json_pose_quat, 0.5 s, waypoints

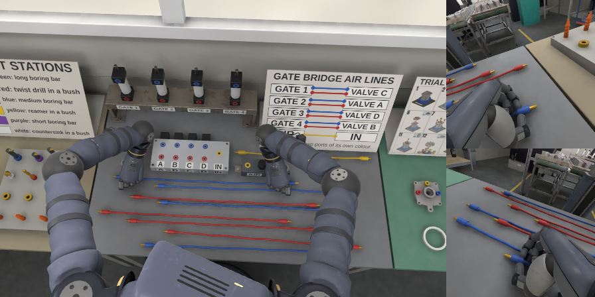R 476 -255 -2, 2 -40 -92, -100 -5 0, 3, tips 17 34 106, 18 59 108, 6 43 74, -10 40 66, -21 39 60. L 467 328 -5, 0 40 -91, 100 0 0, 2, tips 18 -34 105, 19 -58 106, 6 -43 73, -10 -40 65, -21 -39 59. Base. Camera 82 -48 1191, 40 2 -92, 5 -100 0
{"right": {"position": [0.476, -0.255, -0.002], "rotation": [0.142, 0.708, -0.676, 0.147], "gripper": 0.003, "thumb": [0.017, 0.034, 0.106], "index": [0.018, 0.059, 0.108], "middle": [0.006, 0.043, 0.074], "ring": [-0.010, 0.040, 0.066], "little": [-0.021, 0.039, 0.060]}, "left": {"position": [0.467, 0.328, -0.005], "rotation": [0.145, -0.692, -0.692, -0.147], "gripper": 0.002, "thumb": [0.018, -0.034, 0.105], "index": [0.019, -0.058, 0.106], "middle": [0.006, -0.043, 0.073], "ring": [-0.010, -0.040, 0.065], "little": [-0.021, -0.039, 0.059]}, "base": [0.000, 0.000, 0.000]}

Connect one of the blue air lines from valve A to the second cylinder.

{"right": {"position": [0.477, -0.255, 0.001], "rotation": [0.141, 0.708, -0.676, 0.148], "gripper": 0.000, "thumb": [0.020, 0.054, 0.094], "index": [0.022, 0.039, 0.095], "middle": [0.006, 0.044, 0.069], "ring": [-0.010, 0.040, 0.061], "little": [-0.020, 0.039, 0.056]}, "left": {"position": [0.468, 0.327, 0.000], "rotation": [0.146, -0.692, -0.692, -0.146], "gripper": 0.000, "thumb": [0.019, -0.044, 0.101], "index": [0.020, -0.048, 0.103], "middle": [0.006, -0.043, 0.068], "ring": [-0.010, -0.040, 0.060], "little": [-0.020, -0.039, 0.055]}, "base": [0.000, 0.000, -0.001]}
